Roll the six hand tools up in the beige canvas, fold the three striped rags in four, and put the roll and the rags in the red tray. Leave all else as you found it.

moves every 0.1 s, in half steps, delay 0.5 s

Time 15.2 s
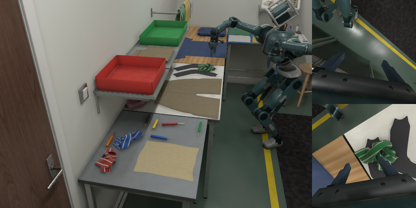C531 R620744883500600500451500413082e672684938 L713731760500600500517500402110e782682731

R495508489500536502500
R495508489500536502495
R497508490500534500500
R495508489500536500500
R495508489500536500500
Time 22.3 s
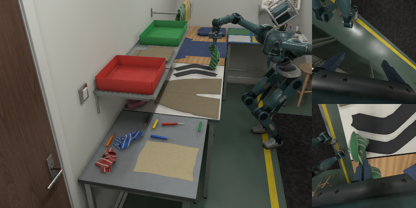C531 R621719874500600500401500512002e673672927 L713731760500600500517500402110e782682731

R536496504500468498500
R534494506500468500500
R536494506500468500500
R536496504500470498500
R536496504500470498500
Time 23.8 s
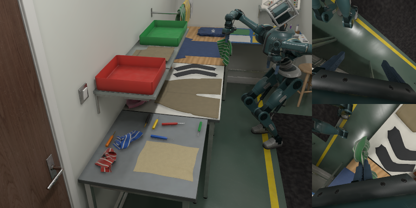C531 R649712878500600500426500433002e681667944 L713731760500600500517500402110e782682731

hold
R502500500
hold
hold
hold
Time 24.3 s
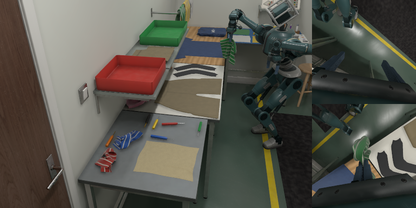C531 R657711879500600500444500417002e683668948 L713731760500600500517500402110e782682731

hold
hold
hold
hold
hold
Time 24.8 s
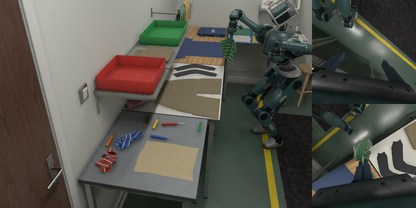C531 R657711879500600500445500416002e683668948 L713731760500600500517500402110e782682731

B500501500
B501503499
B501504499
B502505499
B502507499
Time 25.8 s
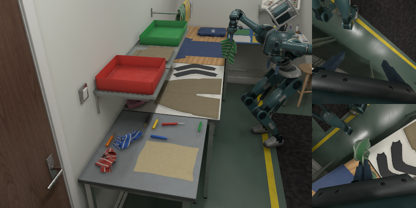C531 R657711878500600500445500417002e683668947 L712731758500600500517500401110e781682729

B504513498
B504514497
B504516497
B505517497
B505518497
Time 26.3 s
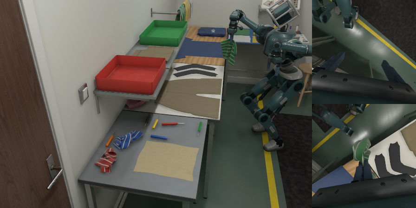C531 R657711873500600500444500417002e683668942 L711731753500600500516500401110e780682723

B506518496
B506520496
B506521496
B506522496
B507523496
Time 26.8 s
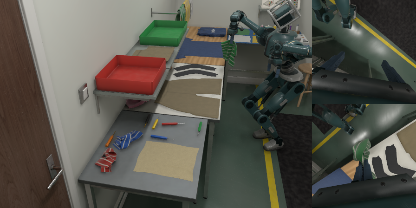C531 R656711865500600500443500418002e683668934 L709731745500600500515500401110e777682715

B508524496
B508525495
B507526495
B508527495
B508528495
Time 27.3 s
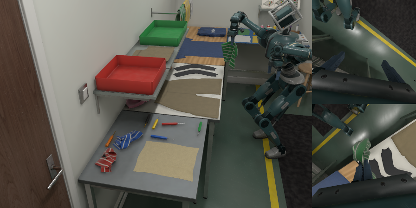C531 R655711855500600500442500418002e683668924 L706731734500600500514500401110e774682703

B508528495
B509530494
B509531494
B509531494
B510531494
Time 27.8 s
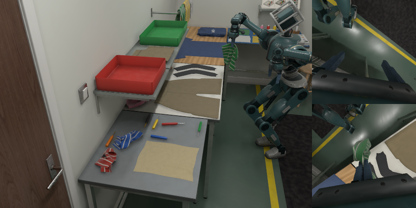C531 R653711842500600500441500419002e682668911 L702731720500600500512500401110e769682688

B510532494
B510533494
B510534494
B510535494
B511536493
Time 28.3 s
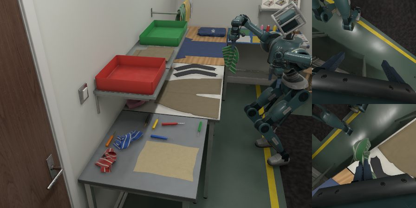C531 R651711827500600500439500421002e682668895 L697731704500600500510500400110e764682671

B511536493
B511537493
B511537493
B511537493
B511538493
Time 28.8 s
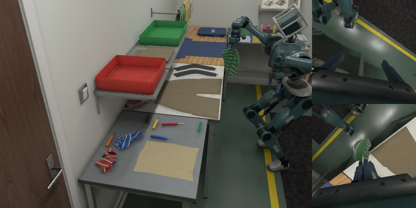C531 R648711810500600500437500422002e680668878 L691731686500600500507500400110e757682652

B511538493
B512539493
B512539493
B512539493
B512540492
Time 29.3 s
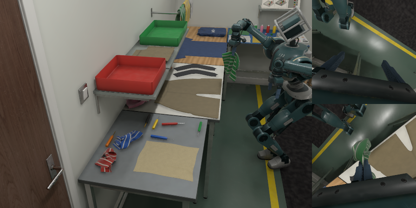C531 R644711792500600500435500424002e678668859 L684731667500600500505500400110e749682631

B512540492
B512540492
B512541493
B512540493
B512540492
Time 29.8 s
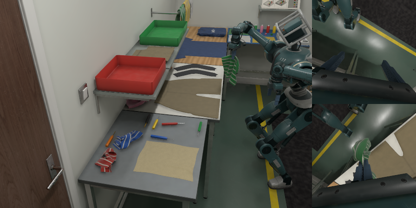C531 R639711773500600500433500426002e676668839 L676731647500600500502500400110e740682609

B512540492
B512541493
B512541493
B512541492
B512541492
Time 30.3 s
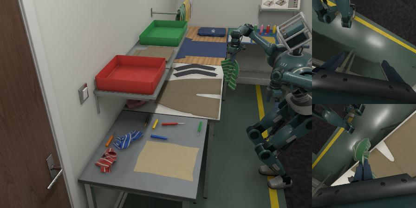C531 R634711754500600500431500428002e672668819 L667731626500600500499500400110e730682587

B513541492
B512540493
B512540493
B512540492
B512540492
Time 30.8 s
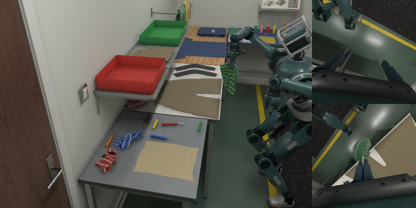C531 R628711734500600500429500430002e668668798 L657731606500600500496500400110e719682565

B512539493
B512539493
B512539493
B511539493
B511538493
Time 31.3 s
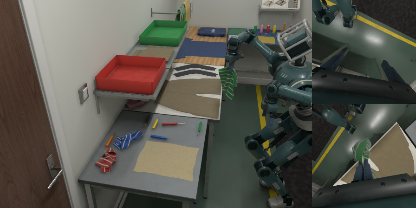C531 R622711715500600500427500432002e664668778 L647731586500600500493500400110e708682543

B511538493
B511537493
B511537493
B511536493
B511536493
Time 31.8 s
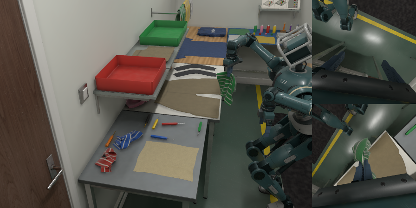C531 R615711696500600500425500434002e659668758 L636731567500600500490500400110e696682522

B511535493
B511535493
B510534494
B510533494
B509532494
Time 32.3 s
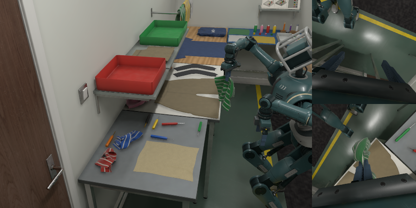C531 R608711679500600500423500436002e654668739 L626731549500600500488500401110e684682503

B509532494
B509531494
B509530495
B509529495
B509528495
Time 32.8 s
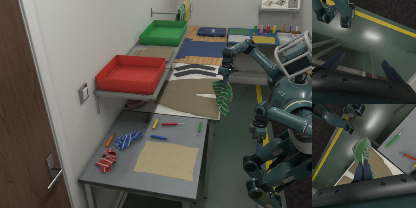C531 R601711664500600500422500438002e648668722 L616731533500600500485500401110e673682485

B508528494
B508527495
B508526495
B507525495
B507524496
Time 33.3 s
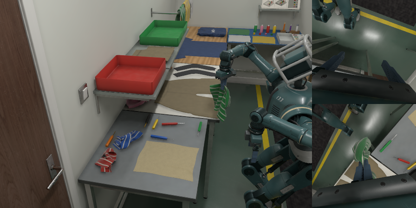C531 R595711650500600500420500440002e643668708 L607731519500600500483500401110e663682470

B507523496
B507522496
B506521496
B506520496
B505518496
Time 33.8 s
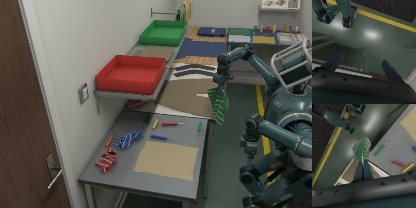C531 R590711638500600500419500441002e639668695 L599731507500600500481500402110e654682456

B505517497
B505517497
B505516497
B504514497
B504513498
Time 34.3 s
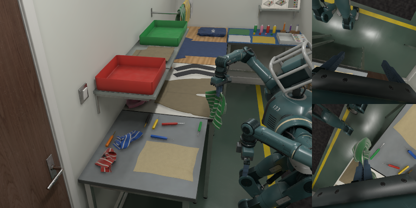C531 R585711629500600500418500443002e635668684 L592731498500600500480500402110e646682446

B503512498
B503511498
B503510498
B503508498
B502507499
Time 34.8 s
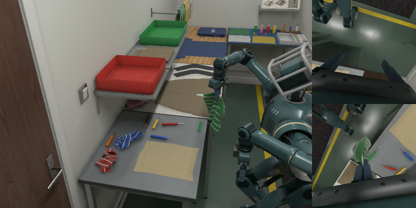C531 R581711622500600500418500443002e632668676 L587731491500600500478500402110e640682438

B502506499
B501505499
B501504499
hold
B501501500
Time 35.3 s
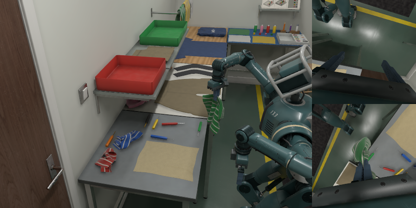C531 R579711617500600500417500444002e630668671 L584731486500600500478500402110e636682433

B504501500
B514501500
B528501500
B541502500
B551503500
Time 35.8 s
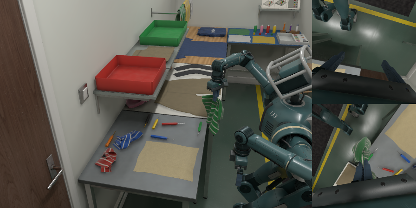C531 R578711616500600500417500444002e629668669 L583731485500600500478500403110e635682431

B556503500
B558503500
B556503500
B549503500
B538502500
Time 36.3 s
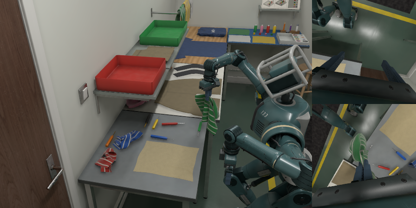C531 R565711618500600500417500444002e618668671 L569731487500600500478500403110e624682432

B524501500
B510500500
hold
hold
B501500500
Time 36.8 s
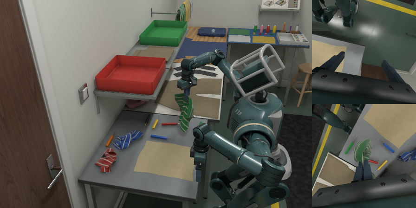C531 R535711623501600500417501444002e588668676 L539731492500600500478500403110e594682437

hold
hold
hold
hold
hold
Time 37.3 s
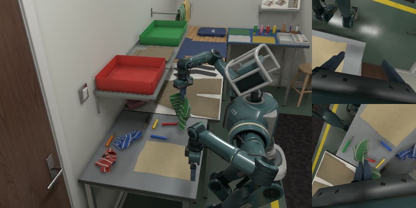C531 R531711624500600500417500444002e582668677 L536731493500600500478500403110e588682439

hold
R502508498
R505516495
R505524493500498500500
R505530493
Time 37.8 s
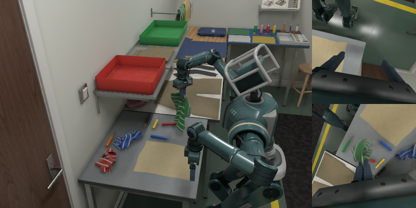C531 R531711624500600500417500444002e581668677 L535731493500600500478500403110e587682439

R507536491500498500500
R509540489500498500500
R509540489500496500500
R509540489
R507542489498498500500
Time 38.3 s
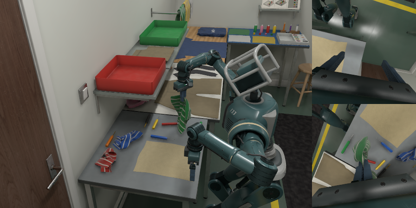C531 R531715623500600500418500443002e581669678 L535731493500600500478500403110e587682439

R503542492e496510502
R500542496500498500500
R498542496
R496542498
R492542501
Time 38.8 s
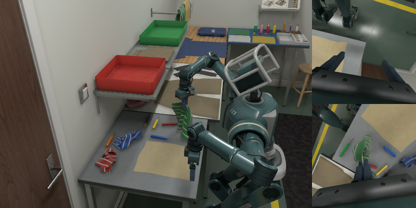C531 R534726619500600500419501441002e579673679 L535731493500600500478500403110e587682439

R492542501
R492542503
R492542501
R494542501
R494542501e492512499
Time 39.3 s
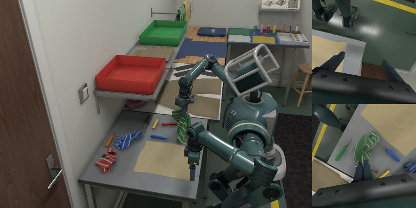C531 R533738618500600500420500440002e577677679 L535731493500600500478500403110e587682439

R496542502
R496542502
R496542500
R498538500
R498534500
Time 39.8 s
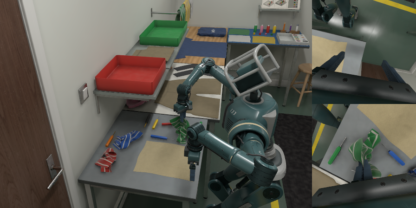C531 R531750619500600500420501440002e574682679 L535731493500600500478500403110e587682439

R498526502
R498520502
hold
R500502500
hold
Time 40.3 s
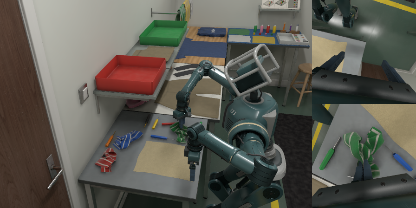C531 R530761619500600500420500440002e571687679 L535731493500600500478500403110e587682439

hold
R501502506
R503504512
R502506516
R504506519
R504504517
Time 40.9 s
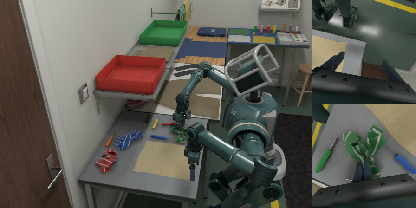C531 R530764619500600500420500440002e571689679 L535731493500600500478500403110e587682439

R503504512
hold
hold
hold
R500500500500500500538
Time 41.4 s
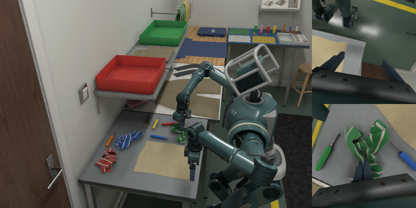C531 R531765623500600500420500440002e573690681 L535731493500600500478500403110e587682439

hold
hold
hold
hold
hold
hold
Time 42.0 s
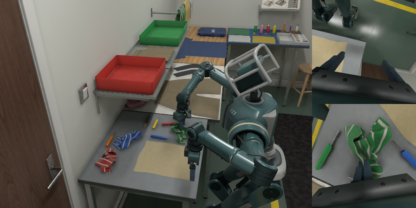C531 R531766624500600500420500440008e574690682 L535731493500600500478500403110e587682439

hold
R500484502500504500500
R502468502500508500506
R504450502500514502500e516472504
R505440505500518502506e520466504
R515440508500524500500
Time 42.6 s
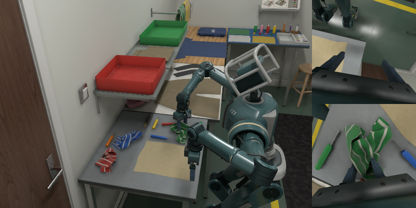C531 R531766624500600500420500440040e574690682 L535731493500600500478500403110e587682439

R525452509498530498500
R533476512498532498500
R541500515500530500500
R544512517500532500500
R546512517500534500500
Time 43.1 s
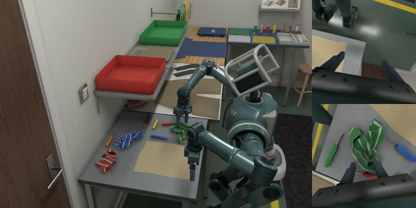C531 R531756625499600500414499449050e577685683 L535731493500600500478500403110e587682439

R546512517500532500500
R544512517500530498500
R544512517500532498500e536504518
R544512517500532500500
R541512515500528500500
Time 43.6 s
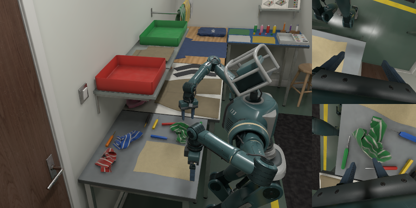C531 R541750628500600499403499476050e586683688 L535731493500600500478500403110e587682439

R537510514500526498500
R527506511500520498500
R519506506500514500500
R512504503
hold
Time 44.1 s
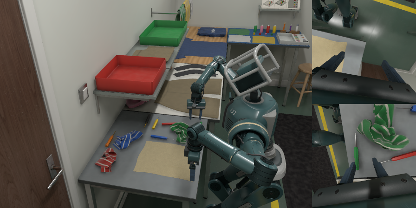C531 R554754633499600499400499506050e596686694 L535731493500600500478500403110e587682439

hold
hold
R500516500500502500497
R502532498500504500493
R506546497500504498500
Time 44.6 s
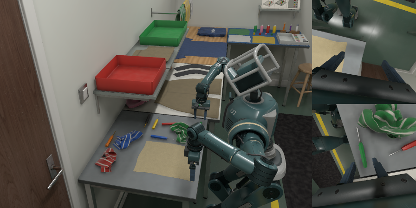C531 R560756636499600499403500523050e603688697 L535731493500600500478500403110e587682439

R506552497500504498497
R504548498502504500500e482510496
R502536498
R502520498500502500500
hold
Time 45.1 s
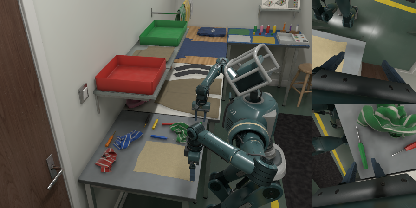C531 R561760636500600500403500525043e602690697 L535731493500600500478500403110e587682439

hold
hold
hold
R500502500
R500504500
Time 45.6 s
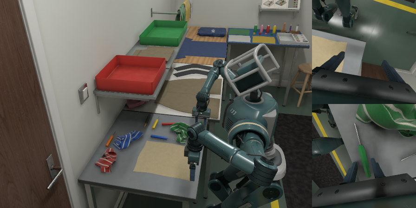C531 R562770635501600500404500527040e598693696 L535731493500600500478500403110e587682439

R500506500
R500508500
R500508500
R500508500
R500508500
R500508500
R500508502
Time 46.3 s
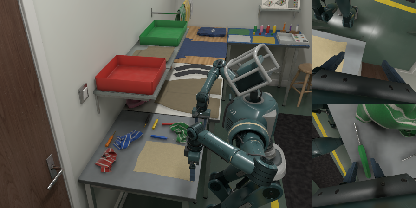C531 R562771635501600500404500527040e598693696 L535731493500600500478500403110e587682439

R500500500
hold
hold
hold
hold
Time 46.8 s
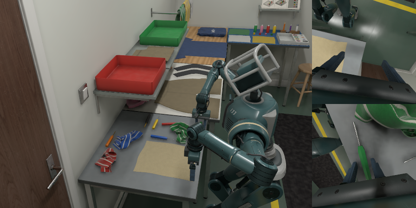C531 R562773635500600500404500527039e597694696 L535731493500600500478500403110e587682439

hold
R500496502500500500496
R498494502
R498496500
hold
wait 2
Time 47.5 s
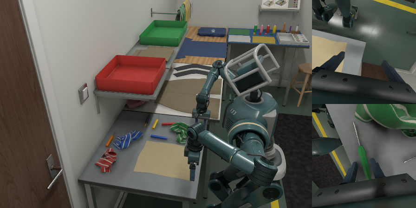C531 R562773635501600500404500527040e597694696 L535731493500600500478500403110e587682439

hold
R500500500500500500496
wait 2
R500500500500500500496
hold
R500500500500500500496
hold
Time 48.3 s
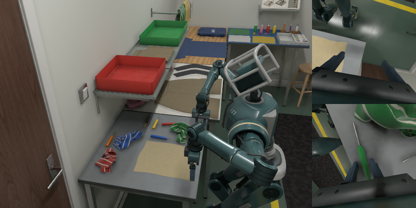C531 R562772635500600500404500527032e598694696 L535731493500600500478500403110e587682439

R500500500500500500496
hold
R500500500500500500496
hold
hold
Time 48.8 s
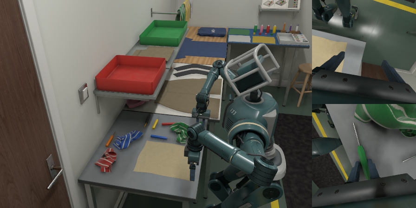C531 R562772635500600500404500527024e598694696 L535731493500600500478500403110e587682439

R500500500500500500496
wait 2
R500484500
R500464500
R500446500
R498432498
R488428484
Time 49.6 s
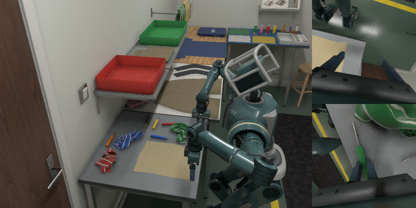C531 R562772635500600500404500527018e598694696 L535731493500600500478500403110e587682439

R476434467e466454478
R460458447e434454462
R448482432e413464450
R444494425e408472439
R442496423e415480436
